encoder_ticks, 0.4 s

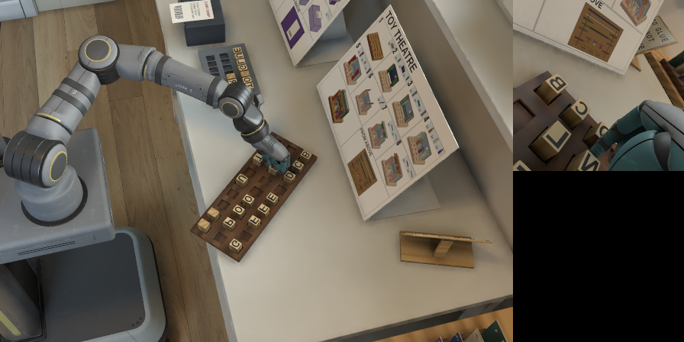R joints -56 77 -85 95 68 48 16, 575 -40 31, 0 0 -100, 65 -76 0, 13, tips 13 21 104, 13 57 105, 5 36 62. Torso joints 404. Base. Camera 290 -796 1255, 16 52 -84, 97 -26 3
1410,2924,1077,3125,2822,2599,2227,13,13,21,104,13,57,105,5,36,62,404,0,0,2048

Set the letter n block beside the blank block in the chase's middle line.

1409,2924,1077,3125,2823,2599,2227,0,14,25,104,13,51,105,5,36,63,404,0,0,2048
